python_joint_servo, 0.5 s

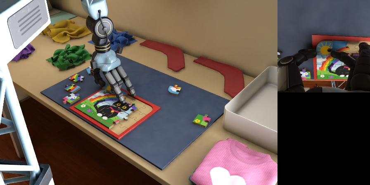R joints 0 77 -7 98 49 7 71, 634 -69 791, 0 -2 -100, -52 -85 2, 41, tips 0 -33 158, 30 114 166, 0 31 160, -30 114 166. Torso joints 809. Camera -423 -435 1520, 81 18 -56, 19 -98 -4
arm.servo_j([0.007, 1.343, -0.119, 1.718, 0.849, 0.130, 1.243])
arm.gripper.move(0.041)
arm.move_thumb(0.000, -0.033, 0.158)
arm.move_index(0.030, 0.114, 0.166)
arm.move_middle(0.000, 0.031, 0.160)
arm.move_ring(-0.030, 0.114, 0.166)
torso.move(0.809)

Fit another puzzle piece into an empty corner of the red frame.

arm.servo_j([0.011, 1.356, -0.115, 1.707, 0.849, 0.125, 1.240])
arm.gripper.move(0.043)
arm.move_thumb(0.000, -0.034, 0.158)
arm.move_index(0.030, 0.113, 0.166)
arm.move_middle(0.000, 0.032, 0.160)
arm.move_ring(-0.030, 0.113, 0.166)
